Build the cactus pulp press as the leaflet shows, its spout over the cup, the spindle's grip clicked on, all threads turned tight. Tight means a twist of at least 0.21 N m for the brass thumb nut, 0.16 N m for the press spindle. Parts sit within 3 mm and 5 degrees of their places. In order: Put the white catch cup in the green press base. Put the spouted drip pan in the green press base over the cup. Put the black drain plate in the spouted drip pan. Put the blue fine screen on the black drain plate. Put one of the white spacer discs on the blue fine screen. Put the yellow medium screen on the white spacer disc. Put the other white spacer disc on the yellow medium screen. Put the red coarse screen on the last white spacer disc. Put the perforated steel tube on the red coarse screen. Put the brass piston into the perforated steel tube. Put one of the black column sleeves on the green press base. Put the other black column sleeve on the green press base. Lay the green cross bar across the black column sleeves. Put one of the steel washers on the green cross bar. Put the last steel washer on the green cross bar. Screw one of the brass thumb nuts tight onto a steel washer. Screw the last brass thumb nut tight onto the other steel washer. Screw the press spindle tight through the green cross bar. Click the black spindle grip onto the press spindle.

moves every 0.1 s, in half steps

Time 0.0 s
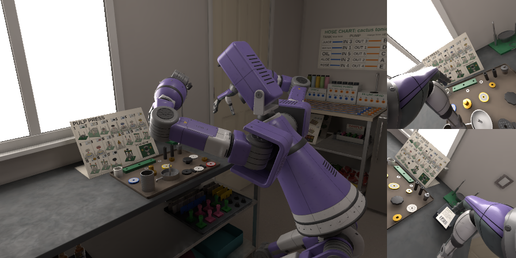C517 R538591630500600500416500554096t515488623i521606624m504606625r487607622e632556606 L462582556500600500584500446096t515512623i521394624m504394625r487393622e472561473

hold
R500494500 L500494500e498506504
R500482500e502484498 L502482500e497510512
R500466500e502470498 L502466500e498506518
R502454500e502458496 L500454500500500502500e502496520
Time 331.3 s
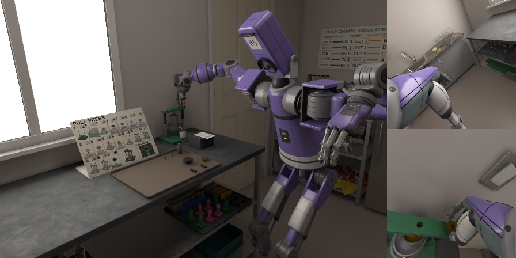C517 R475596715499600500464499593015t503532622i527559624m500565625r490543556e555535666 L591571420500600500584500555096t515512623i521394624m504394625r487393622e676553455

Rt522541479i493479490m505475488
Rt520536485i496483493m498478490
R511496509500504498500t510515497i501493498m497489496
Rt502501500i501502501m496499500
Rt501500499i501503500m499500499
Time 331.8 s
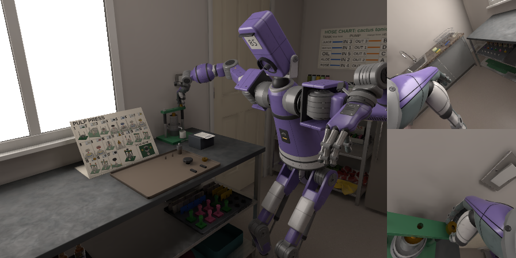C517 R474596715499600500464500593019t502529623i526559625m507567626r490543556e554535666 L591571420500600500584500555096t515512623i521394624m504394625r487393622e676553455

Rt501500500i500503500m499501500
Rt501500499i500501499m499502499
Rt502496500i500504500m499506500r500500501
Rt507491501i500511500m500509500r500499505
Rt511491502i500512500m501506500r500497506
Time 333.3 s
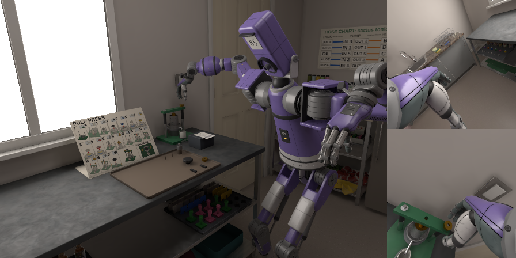C517 R478581706500600501440499580044t515517625i524576626m506576625r490540566e566529666 L591571420500600500584500555096t515512623i521394624m504394625r487393622e676553455

R513476454498462498500
R514476456500462498500
R514478456500462500500
R513476454498462500500
R513476454498462500500
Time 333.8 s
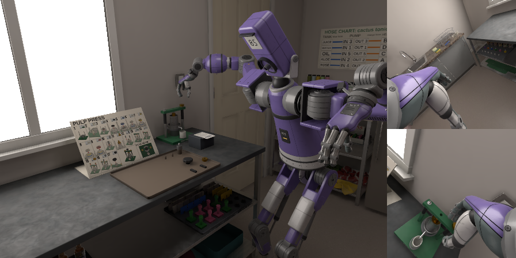C517 R482575694500600501416500555044t515517624i524576626m506577625r490540566e576529667 L591571420500600500584500555096t515512623i521394624m504394625r487393622e676553455

R511476455498462500500
R511480455500462500500
R513484454500460500500
R513494454498462498500
R513502454498462498500
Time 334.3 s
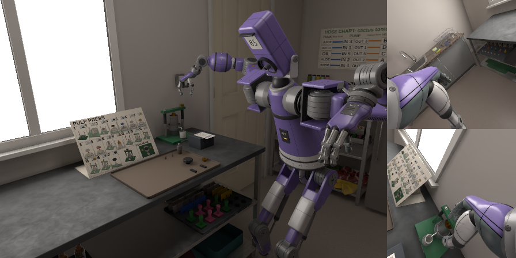C517 R485571681500600500402500522044t515517624i524576626m506577625r490540566e582533668 L591571420500600500584500555096t515512623i521394624m504394625r487393622e676553455

R511514455500462500500
R512522457500462500500
R514528456498464500500
R513534454498464498500
R513536454500462498500
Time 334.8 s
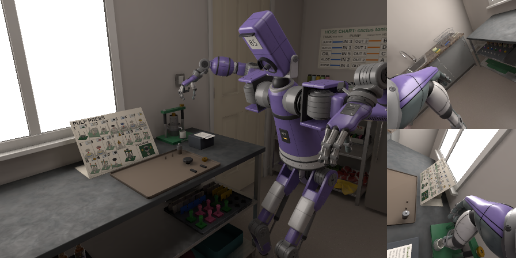C517 R489577669500600500401500487044t515517624i524576626m506577625r490540566e585540669 L591571420500600500584500555096t515512623i521394624m504394625r487393622e676553455

R511534455500462500500
R511534455500462500500
R513536454500462500500
R514536456498462498500
R513536454498462498500
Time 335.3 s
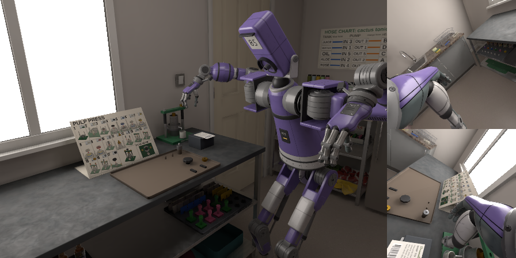C517 R492586657500600500412500453044t515517624i524576626m506577625r490540566e585547670 L591571420500600500584500555096t515512623i521394624m504394625r487393622e676553455

R511536455500462500500
R511534455500462500500
R513534454500462500500
R513536454500462500500
R513536454500462500500
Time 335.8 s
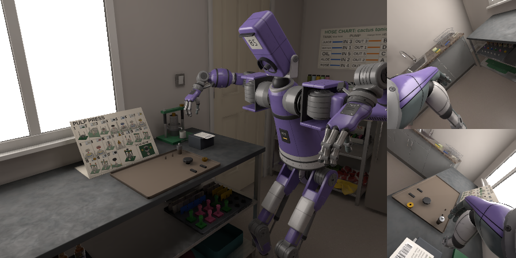C517 R496595645499600501433500425044t515517624i524576626m506577625r490540566e582553671 L591571420500600500584500555096t515512623i521394624m504394625r487393622e676553455

R513534454500462498500
R511534455500462498500
R511534455500462500500
R513534454498462500500e472518501
R513536454500462500500
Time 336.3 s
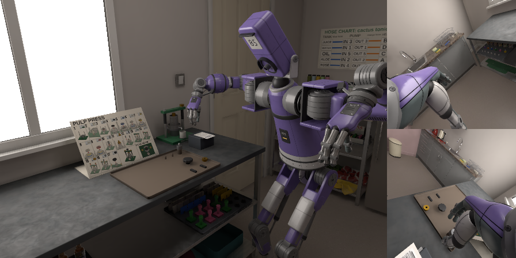C517 R499605633500600500464500407044t515517624i524576626m506577625r490540566e576556672 L591571420500600500584500555096t515512623i521394624m504394625r487393622e676553455

R511536455500462500500
R512534457500464500500
R513534454500464500500
R513534454500462498500
R514534456500462498500
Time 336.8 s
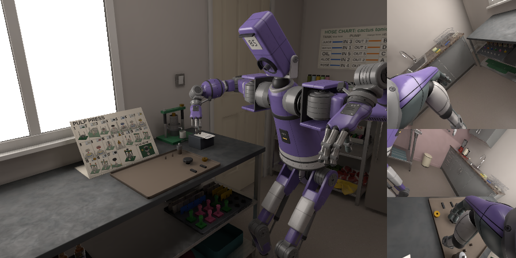C517 R502614621500600500497500400044t515517624i524576626m506577625r490540566e567558672 L591570420500600500584500555096t515512623i521394624m504394625r487393622e676553455

R513536454500462500500
R513536454500462500500
R513536452500462500500
R511534455500464500500
R511534455500462500500
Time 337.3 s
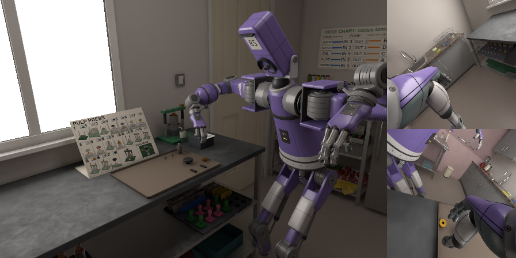C517 R506624608500600500532500405044t515517624i524576626m506577625r490540566e553558669 L591571420500600500584500555096t515512623i521394624m504394625r487393622e676553455

R512532459500464500500
R512530461498468500500
R511526467498472500500
R507518475500478500500
R504512483500486500500
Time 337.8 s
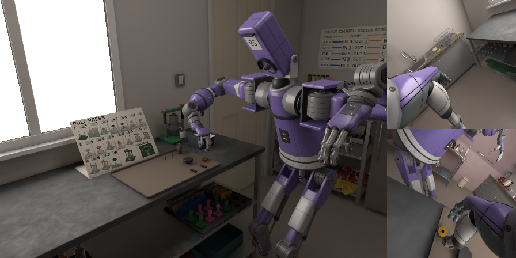C517 R509631599500600500557500418044t515517624i524576626m506577625r490540566e541559665 L591571420500600500584500555096t515512623i521394624m504394625r487393622e676553455

R503508490500492500500
R502504496500496500500
hold
hold
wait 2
R500516498
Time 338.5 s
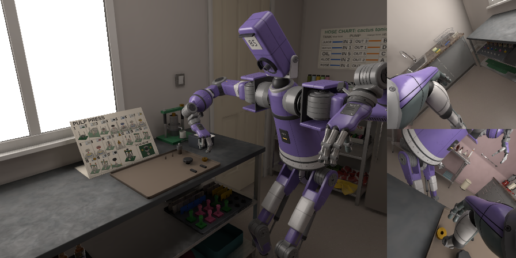C517 R509632597500600500561500420044t515517624i524576626m506577625r490540566e539559664 L591571420500600500584500555096t515512623i521394624m504394625r487393622e676553455

R502534496
R502546498
R500546500
R500542500
R500534500
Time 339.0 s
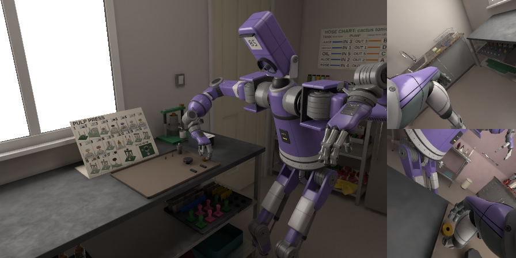C517 R509643597500600500561500420044t515517624i524576626m506577625r490540566e535560662 L591571420500600500584500555096t515512623i521394624m504394625r487393622e676553455

R500522500
R500514500
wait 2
Ri499501499
hold
Rt500503500i500496500m500497500
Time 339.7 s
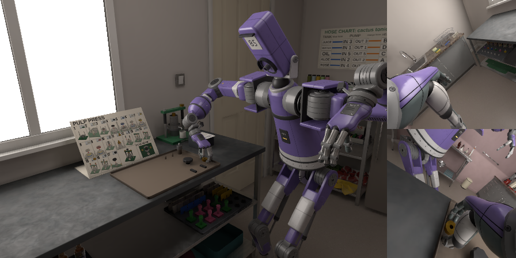C517 R509646597500600500561500420045t515517624i523577625m506577625r490540566e533561661 L591571420500600500584500555096t515512623i521394624m504394625r487393622e676553455

Rt500505500m500495500
Rm500495500
Rt500504500i500494500m500495500
Rt500504500i500494500m500495500
Ri500494500m500495500
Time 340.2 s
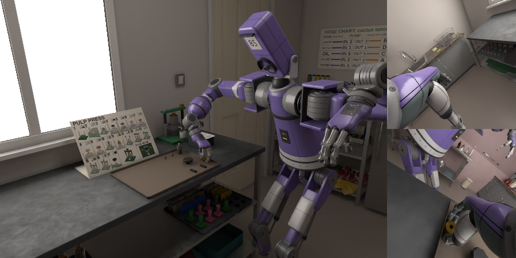C517 R509646597500600500561500420032t515523624i524569626m506570625r490540566e533561661 L591571420500600500584500555096t515512623i521394624m504394625r487393622e676553455

Rt500504500i500494500m500495500
Rt500504500i500494500m500495500
Rt500499500i500494500m500497500
Rt500503499i499497499m500498499
Rt500510498i499496498m500496498r500500498
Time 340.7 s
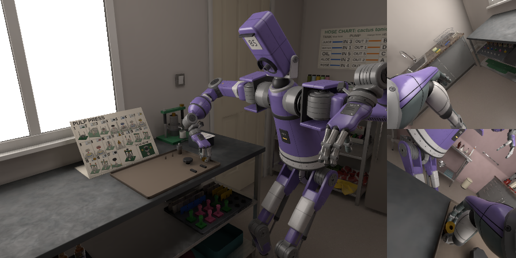C517 R509646597500600500561500420026t515523625i524563626m506565626r490540566e533561661 L591571420500600500584500555096t515512623i521394624m504394625r487393622e676553455

Rt501517496i499495498m500495497r500500497
Ri499494498m500494498
Rt502516496i499493498m499493497r500500497
R500500500r500500497
Rt502514497i499492498
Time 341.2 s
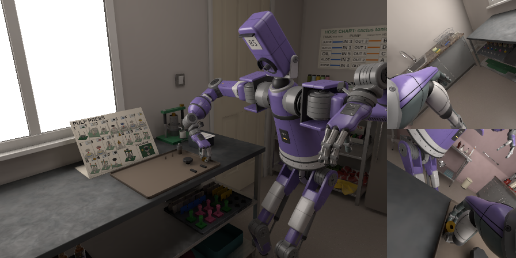C517 R509646597500600500561500420023t515526624i524564625m506565625r490540562e533561661 L591571420500600500584500555096t515512623i521394624m504394625r487393622e676553455

Rr500501497
R500498500
R500484500
R500466500t501515496m500493498r500501497
R500454500
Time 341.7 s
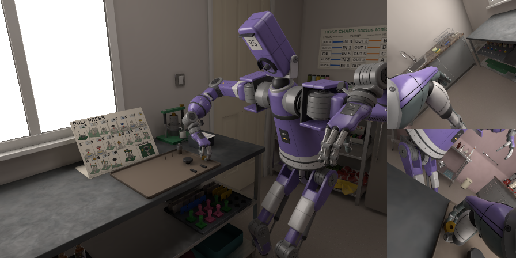C517 R509643597500600500561500420023t515526624i524563626m506565625r490541558e535560662 L591571420500600500584500555096t515512623i521394624m504394625r487393622e676553455

R500448500
R500446500
R500450500
R500462500
R500478500
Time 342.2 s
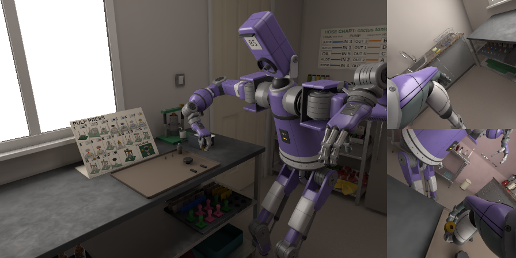C517 R509630597500600500561500420023t515526624i524563626m506565625r490542556e539559664 L591571420500600500584500555096t515512623i521394624m504394625r487393622e676553455

R500490500
hold
hold
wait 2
R493488511500508500500e513506507 Le502500500
R484476524500516500500
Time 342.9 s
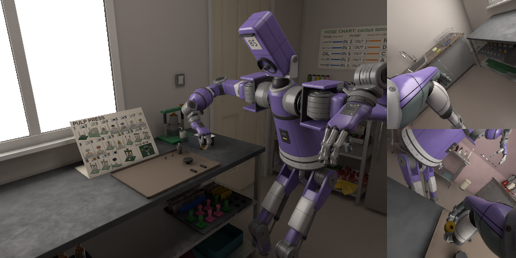C517 R509628598500600500559500419023t515526624i524563626m506565625r490542556e540559665 L591571420500600500584500555096t515512623i521394624m504394625r487393622e676553455

R476466537500526500500
R472460545500532500500
R467450550500536500500
R463448554500538500500
R463450554500538500500
